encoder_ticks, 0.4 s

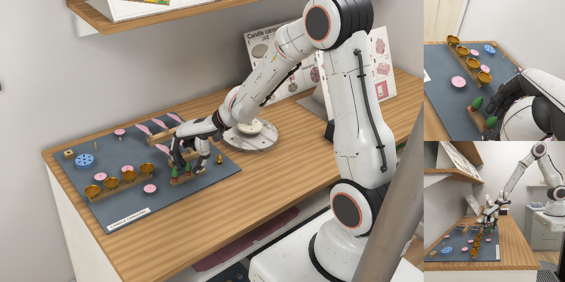R joints 5 24 124 84 27 -121, 601 65 57, 0 10 -100, 89 44 4, 30, tips 21 41 177, 34 92 178, 9 92 178, -14 57 94, -30 55 84. Torso joints 585. Base. Camera -215 617 898, 63 -49 -60, -59 -80 4
2106,2316,3455,3007,2351,674,30,21,41,177,34,92,178,9,92,178,-14,57,94,-30,55,84,585,0,0,2048

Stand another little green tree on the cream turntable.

2106,2315,3455,3011,2351,669,26,21,44,177,34,88,178,9,89,178,-14,57,93,-30,55,84,585,0,0,2048
